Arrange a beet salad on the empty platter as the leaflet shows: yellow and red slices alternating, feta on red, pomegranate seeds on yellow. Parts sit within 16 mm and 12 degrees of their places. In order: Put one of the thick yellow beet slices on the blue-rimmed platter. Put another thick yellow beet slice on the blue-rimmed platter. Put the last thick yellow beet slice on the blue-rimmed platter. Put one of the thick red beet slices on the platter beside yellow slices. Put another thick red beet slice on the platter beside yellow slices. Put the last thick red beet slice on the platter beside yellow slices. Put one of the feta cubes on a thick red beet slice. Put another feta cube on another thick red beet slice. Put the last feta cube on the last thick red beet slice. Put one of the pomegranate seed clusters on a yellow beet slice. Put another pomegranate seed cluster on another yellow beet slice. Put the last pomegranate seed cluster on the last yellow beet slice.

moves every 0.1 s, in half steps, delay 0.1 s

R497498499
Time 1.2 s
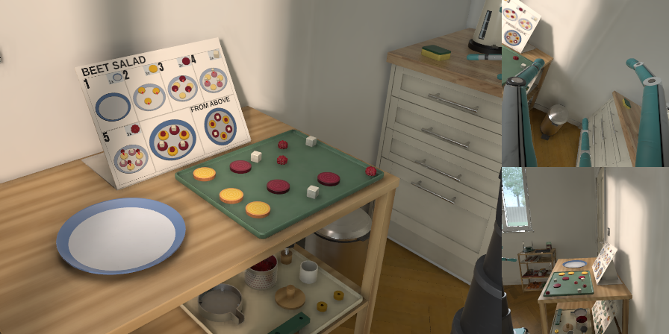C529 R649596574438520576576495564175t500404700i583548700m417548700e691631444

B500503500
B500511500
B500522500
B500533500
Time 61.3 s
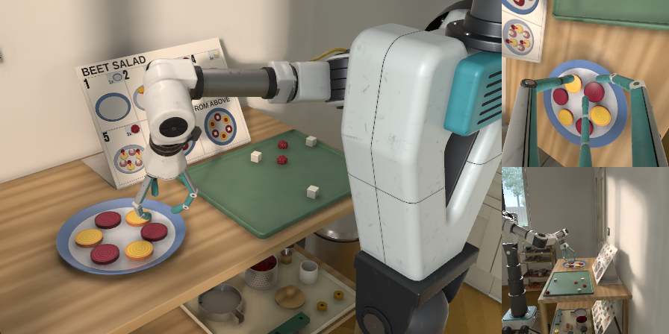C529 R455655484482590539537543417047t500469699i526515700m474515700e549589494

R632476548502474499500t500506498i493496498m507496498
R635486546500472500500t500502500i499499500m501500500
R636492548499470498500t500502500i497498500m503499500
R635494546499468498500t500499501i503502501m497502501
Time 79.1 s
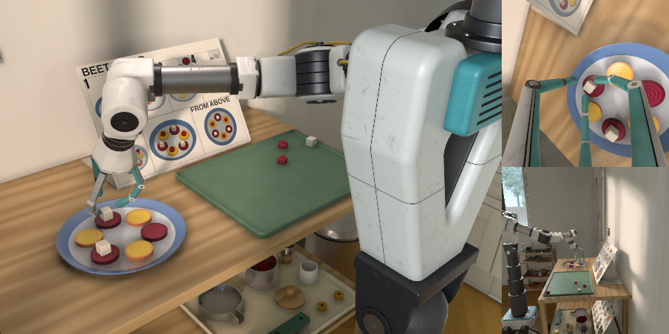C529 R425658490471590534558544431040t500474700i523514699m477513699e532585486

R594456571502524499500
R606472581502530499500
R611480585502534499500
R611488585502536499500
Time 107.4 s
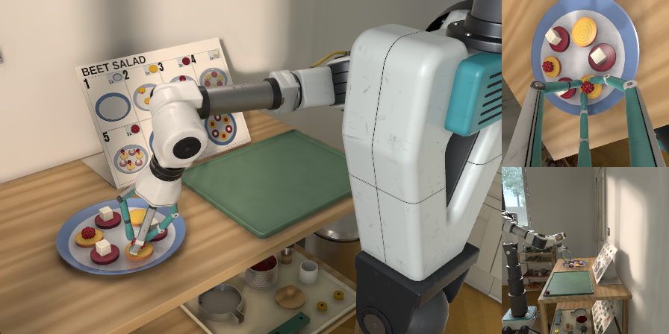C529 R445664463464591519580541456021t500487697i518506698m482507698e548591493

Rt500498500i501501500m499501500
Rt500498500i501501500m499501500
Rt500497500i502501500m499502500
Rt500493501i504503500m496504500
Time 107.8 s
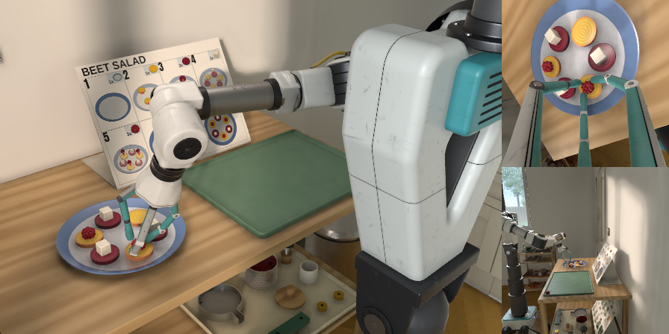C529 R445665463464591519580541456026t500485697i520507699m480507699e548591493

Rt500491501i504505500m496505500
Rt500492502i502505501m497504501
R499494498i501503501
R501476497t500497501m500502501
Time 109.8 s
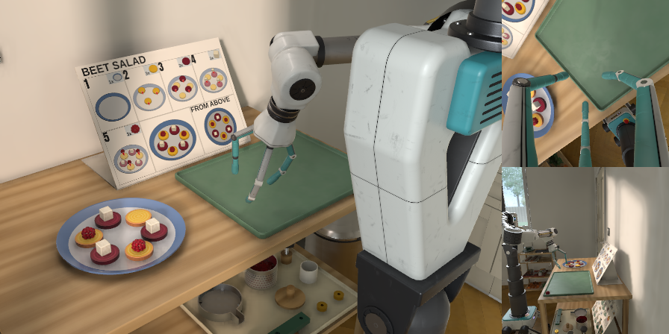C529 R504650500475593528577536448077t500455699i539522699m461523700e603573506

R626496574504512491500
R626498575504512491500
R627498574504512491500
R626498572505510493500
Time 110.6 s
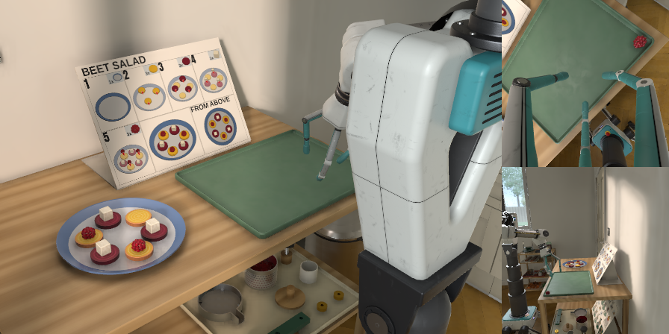C529 R545651524487593534573532440077t500455699i539522699m461523700e638560495

R626496575503508494500
R626498575503508494500
R626498575503508494500
R618500569
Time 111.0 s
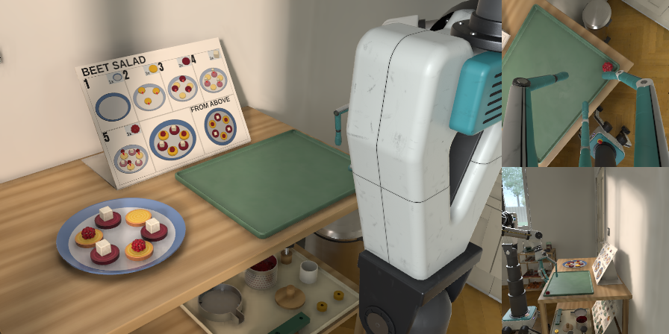C529 R565651537492593536572531437077t500455699i539522699m461523700e650553487

R608502564503506496500
R591504553
R571502541
R546502525502502499500
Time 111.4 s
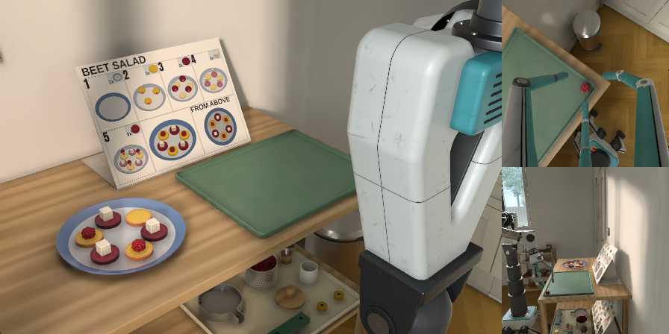C529 R582651547495593537570530436077t500455699i539522699m461523700e656547480

hold
hold
hold
hold
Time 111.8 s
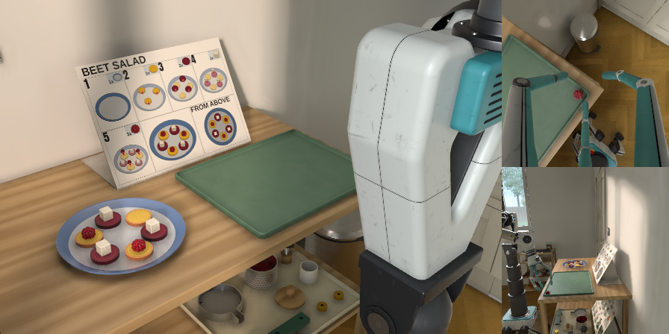C529 R586652550495592538570530435077t500455699i539522699m461523700e658546479

hold
R499512510
R495528521
R496542525
R495546521
R499540510
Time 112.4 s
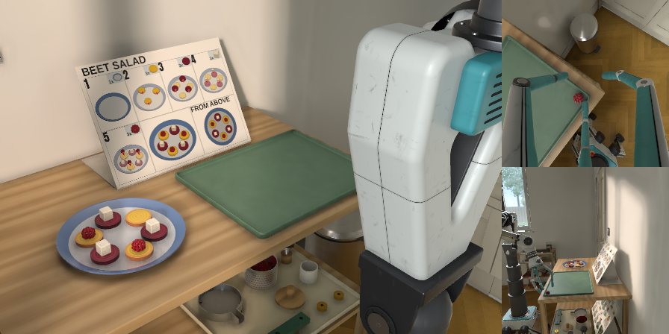C529 R586656552495592538570530435077t500455699i539522699m461523700e656548481

R496532502
R490520499
R481508499
R474502498
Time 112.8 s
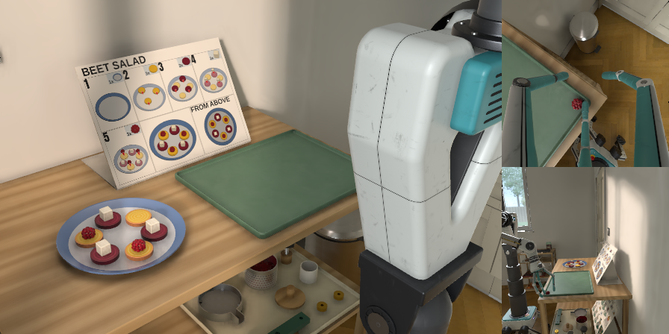C529 R586662554495592538570530435077t500455699i539522699m461523700e654550483

R468498500
R465496499
R465496499
R468496500
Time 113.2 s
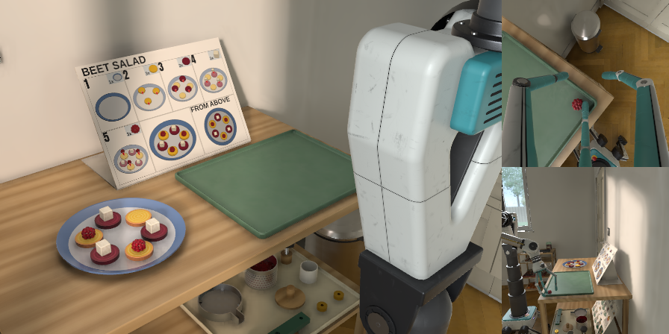C529 R581662554495592538570530435077t500455699i539522699m461523700e652552485

R471494498
R480482493500502500500
R488470486501504502500
R491468480500514504500
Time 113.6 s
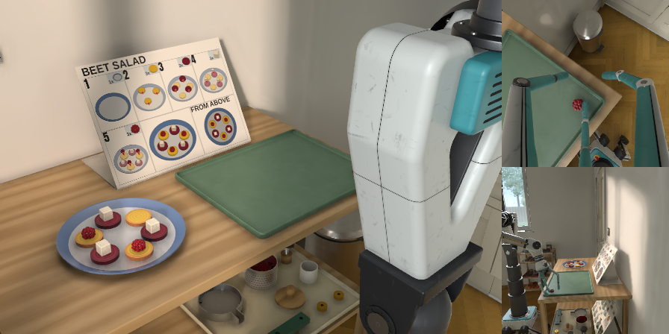C529 R577662555495592538570530435077t500455699i539522699m461523700e649554487

R491472475499524510500t500503500i498499500m502499500
R487480473499534514500t500508500i493496500m507496500
R485486474498540517500t500512500i490494500m510494500
R485490474498542517500t500512500i490494500m511494500
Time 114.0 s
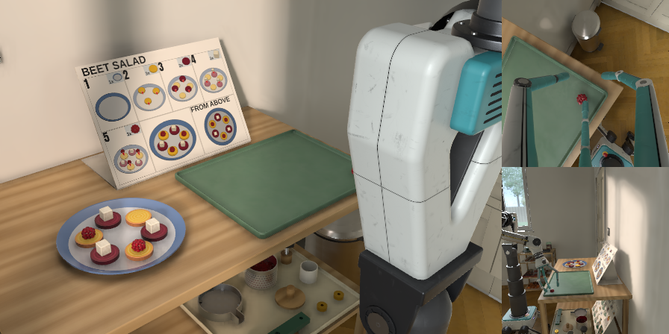C529 R575657552495592538561533428070t500459699i536521699m464521700e650553486

R485494474498542517500t500503500i496498499m505497499
R484496475498542517500t500507499i490494498m510494498
R484496475498542517500t500501500i499500500m501499500
R484496475497540515500t500504500i496497500m505497500
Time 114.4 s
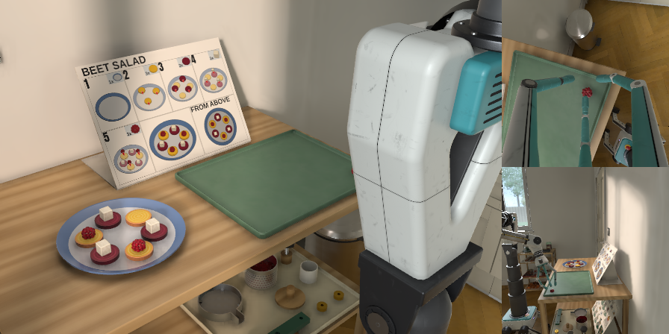C529 R573657548495592538540537416047t500469699i526515698m475515699e650553486

R484496475497536515500t500499501i502501501m497502501
R485498476498530513500
R487498480499524510500
R491498484
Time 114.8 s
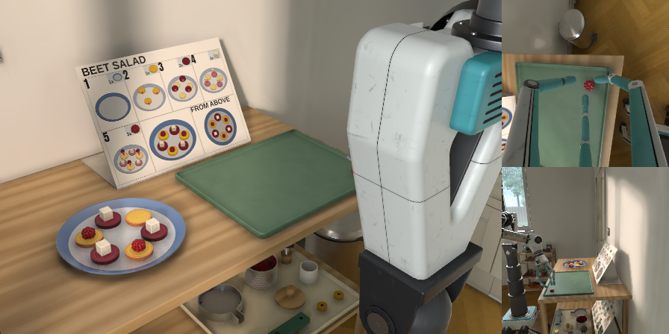C529 R570656545495592538518538410044t500471700i524514699m475514699e650554487

hold
R497496495
hold
hold
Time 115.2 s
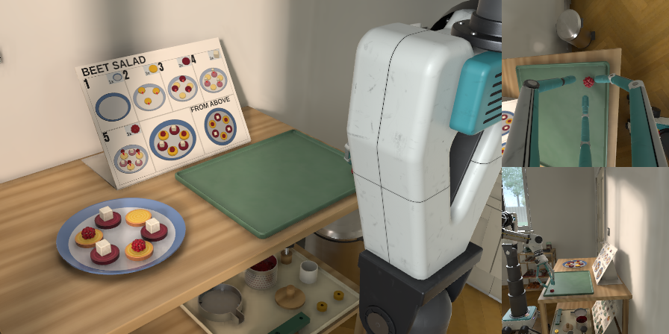C529 R569656543495592538512538408045t500471700i525514699m474515699e650554487

hold
R497514504
R496532509
R496546514
R496546514
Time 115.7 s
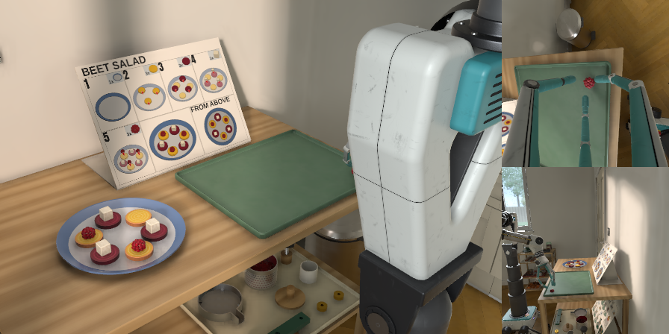C529 R569659544495592538512538408045t500471700i525514699m474515699e649555488

R497538511
R498528508t500503500i498499500m502499500
R498518505t500509500i493496500m507496500
Rt500502500i499500500m501499500
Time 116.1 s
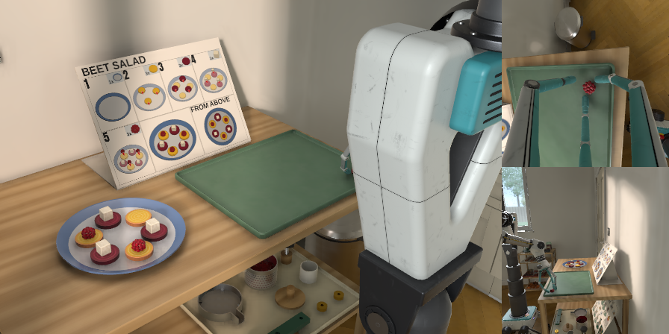C529 R569666547495592538512538408042t500473700i524513699m476514699e646558489

Rt500505498i493497498m507496498
R501500497t500510497i488493497m512493497
Rt500512497i486491496m514492496
hold
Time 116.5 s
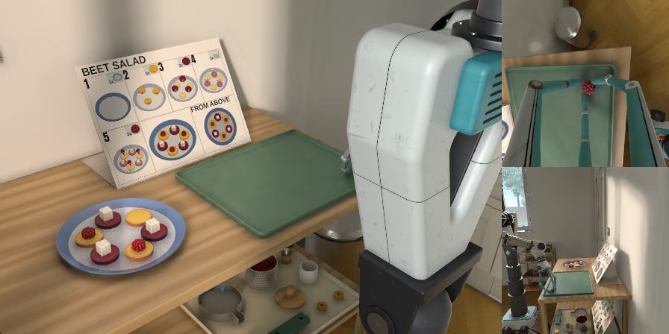C529 R568667547495592538512538408024t500484697i518508698m482508698e646559490

hold
R499496498i488497497
R499486498
R499474498
R500456496i488498497
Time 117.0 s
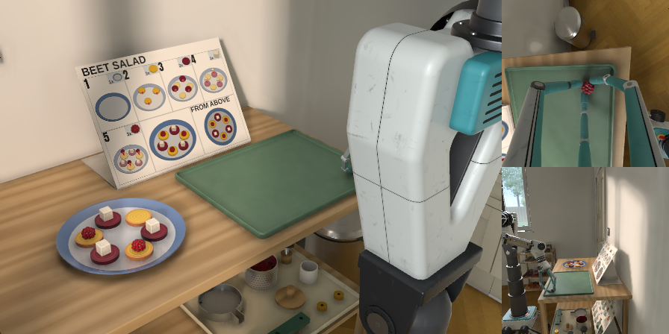C529 R568667547495592538512538408021t500487697i517506698m482507698e646559490

R500448496
R500456496
hold
hold
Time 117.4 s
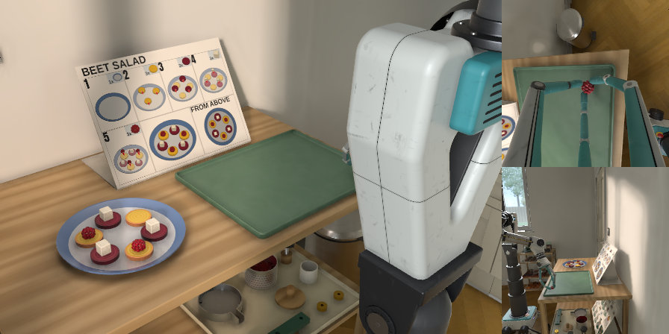C529 R568660547495592538512538408021t500487697i517506698m482507698e647556489

Rm512497497
hold
hold
R486480492
R468466483500498500500
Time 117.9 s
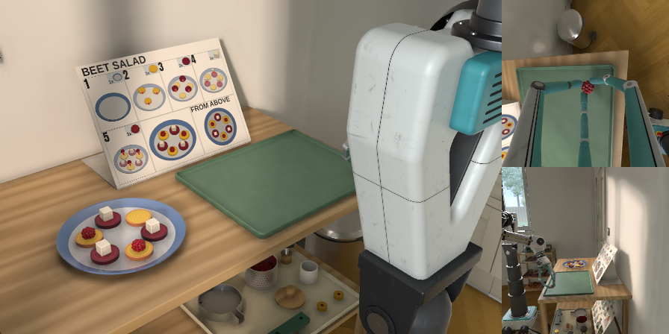C529 R568659547495592538512538408021t500487697i517506698m482507698e648556488

R439454472500494500500
R414454461500490500500i488497496
R392460450501486502500
R378470444501482502500
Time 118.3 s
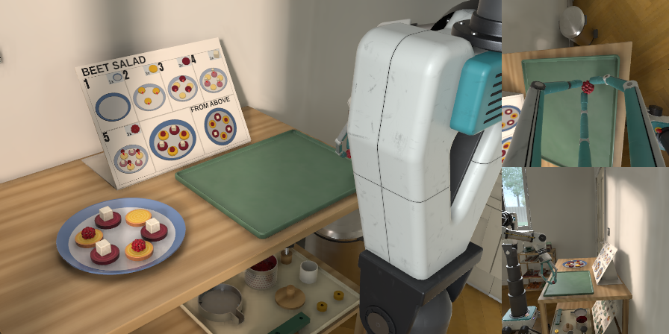C529 R561653544494592538514538409021t500487697i517506698m482507698e645557490

R369478440500480500500
R366484439502478499500e417542544
R365492438502476499500e410538543
R367496437503474501500
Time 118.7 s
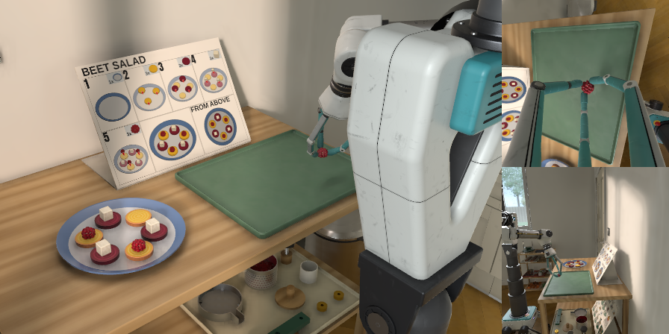C529 R541650535490592537523539411021t500487697i517506698m482507698e634564497

R365496438501472502500
R365496438501472502500
R365496438501472502500
R365496438501470502500i488498497
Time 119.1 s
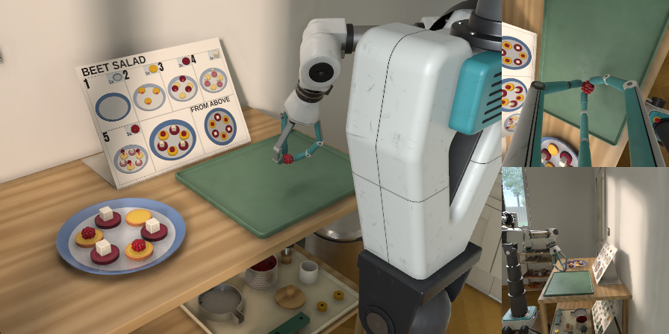C529 R519650526484592536536539415021t500487697i517506698m482507698e618570503

R365496438503470501500
R365496438503470501500e390526513
R365498438503470501500e388522509
R366498439501472502500e388516505
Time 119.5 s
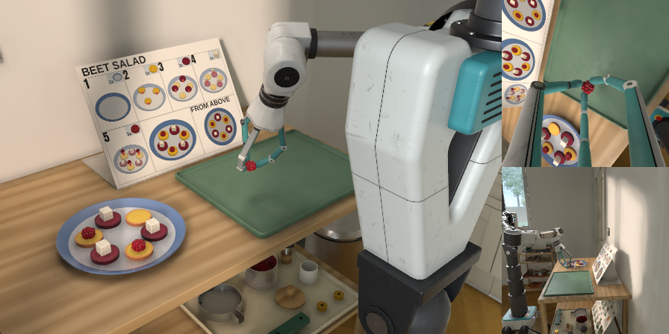C529 R498649517479592534549540422021t500487697i517506698m482507698e600576506

R366498439501472502500
R365496438501474502500
R365498438501474502500
R367500437501476502500
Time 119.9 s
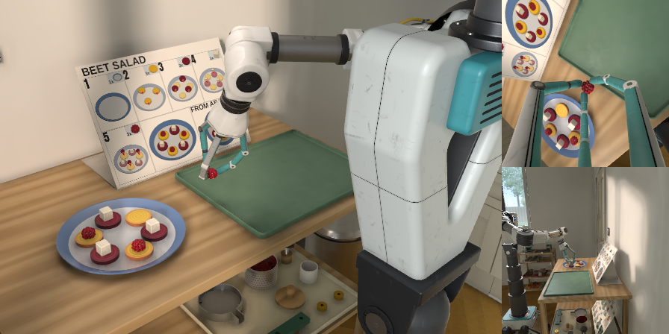C529 R476649507473591530560540431021t500487697i517506698m482507698e581579506

R368506438501478502500
R371514441502480504500
R383528446502484504500
R401540454501486502500
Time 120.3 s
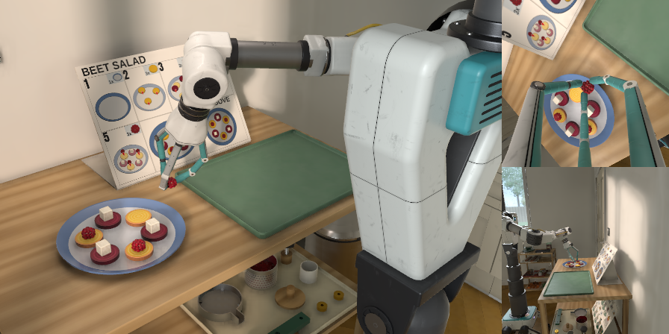C529 R454651498469591527568541439021t500487697i517506698m482507698e562581502

R428552464
R452558476
R476554486
R492544493
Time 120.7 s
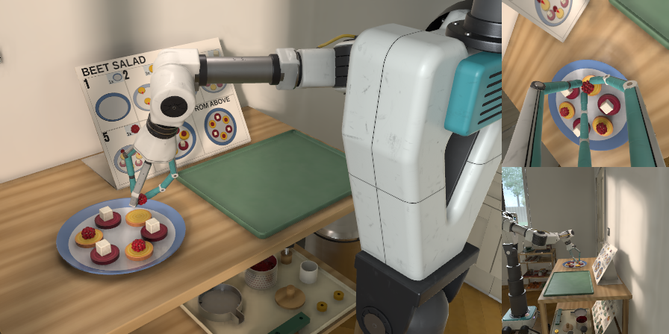C529 R441658492468591525571541443021t500487697i517506698m482507698e550585497

R497528495501500502500
R498516496t500501500i491498498m509498498
Ri497499499m503499499
R499500498t500499500i501500500m499500500
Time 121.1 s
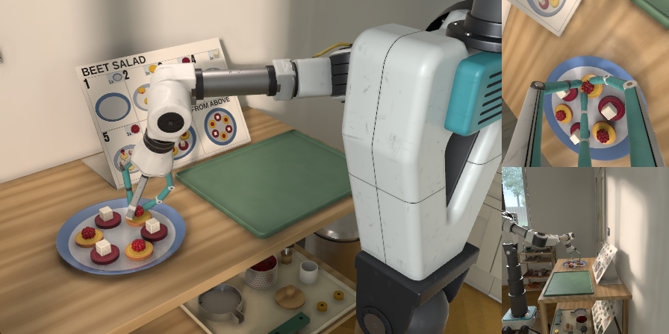C529 R439664491467591525571541443021t500487697i517506698m482507698e549588495

Ri501501500m499501500
R501496497t500498500i501501500m499501500
Rt500497500i501502500m498501500
Rt500493501i504504500m496503500
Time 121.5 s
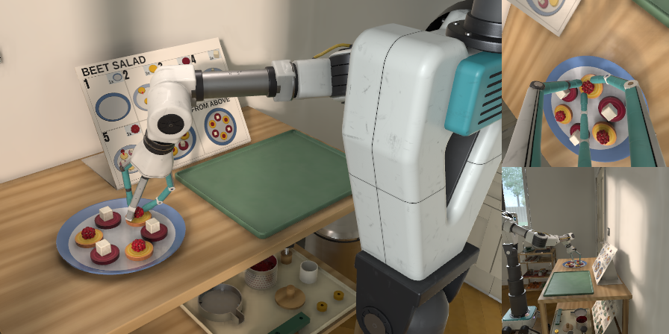C529 R439665492467591526571542443025t500485697i520507699m480508699e549588495

Rt500491501i504505500m496504500
Rt500492502i503504501m498504501
R501494497t500495502
R501476497t500497501i501502500
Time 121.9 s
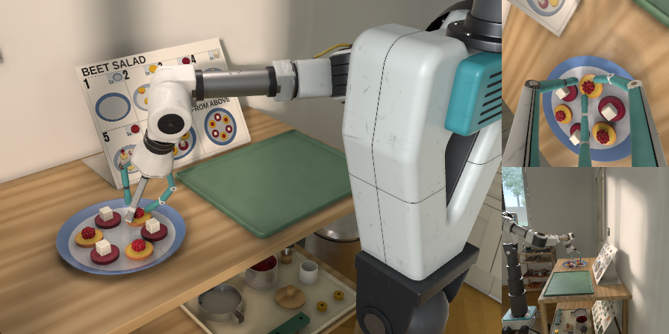C529 R439664491467591526571542443039t500476698i523512699m476512699e549588495

R503452496t500496500i503503500m498502500
R508420493t500491500i507505500m493505500
R520396487t500487500i511507500m488507500
R541382475
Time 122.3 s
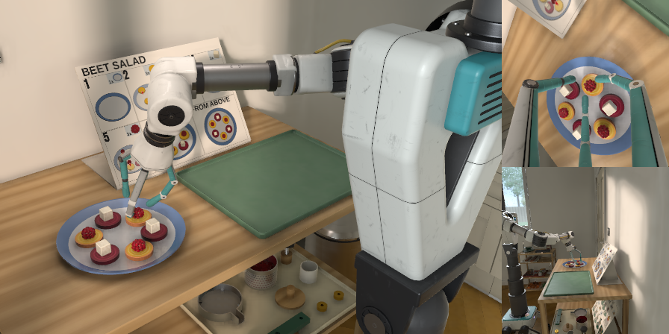C529 R440659491467591526571542443049t500469699i527515699m473515700e550585496

R563384465t500495500m495503500
R577398457
R583416456
R577436457
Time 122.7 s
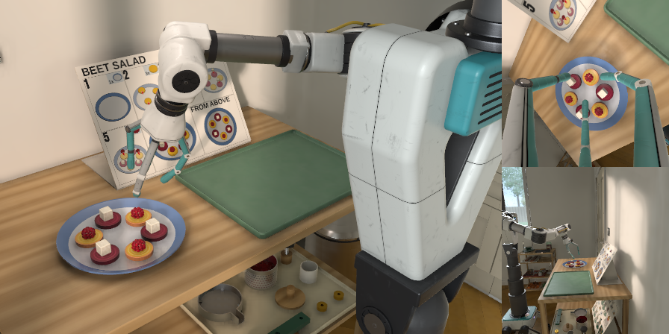C529 R448641487466591526571542443069t500459699i535521699m464520700e555579501

R563454465
R539470476501500497500
R520484487
hold
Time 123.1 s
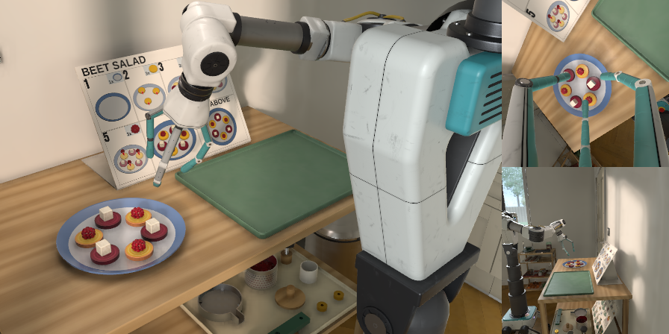C529 R459633482467591526571542443069t500459699i535521699m464520700e561576504

hold
hold
hold
hold
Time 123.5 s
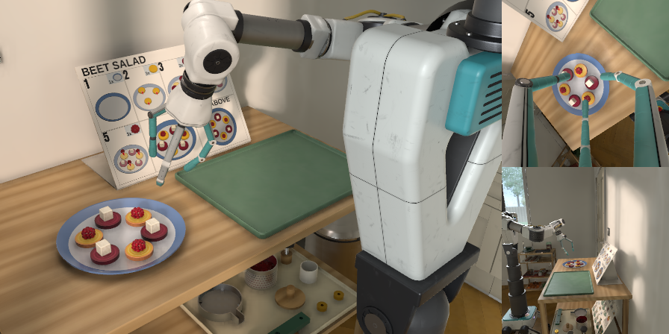C529 R459632481467591526571542443069t500459699i535521699m464520700e561575504

hold
hold
hold
hold
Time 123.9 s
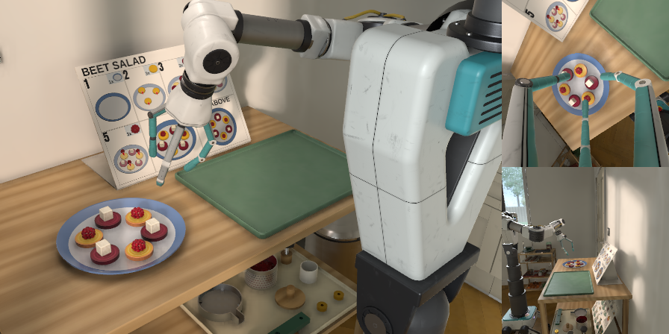C529 R459632481467591526571542443069t500459699i535521699m464520700e561575504

hold
hold
hold
hold
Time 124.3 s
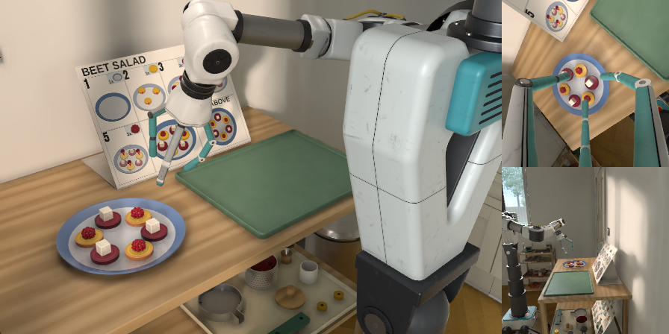C529 R459632481467591526571542443069t500459699i535521699m464520700e561575504

done
